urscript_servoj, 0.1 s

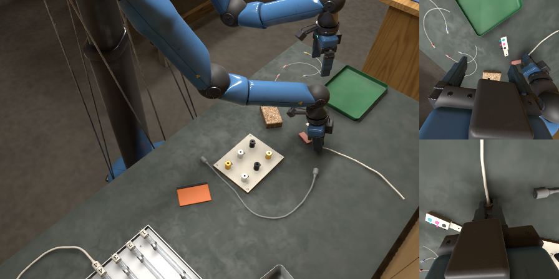R joints -13 25 58 -6 -69 25, 622 -111 18, 26 -4 -97, -18 -98 -1, 18. L joints -14 27 90 0 -111 29, 587 92 205, 10 -2 -99, 25 -97 5, 94. Torso joints 757. Base. Camera 383 -896 969, -11 61 -78, 98 18 0
servoj([-0.2296, 0.4354, 1.0206, -0.1051, -1.2116, 0.4412]) # right
rq_move(206) # right
servoj([-0.2406, 0.4785, 1.5651, -0.0018, -1.9412, 0.4983]) # left
rq_move(0) # left
set_torso([0.757])
set_base([0.000, 0.000, 0.0000])

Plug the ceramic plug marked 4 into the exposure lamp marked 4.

servoj([-0.2318, 0.4231, 1.0466, -0.1109, -1.2129, 0.4441]) # right
rq_move(255) # right
set_base([0.000, 0.000, 0.0001])
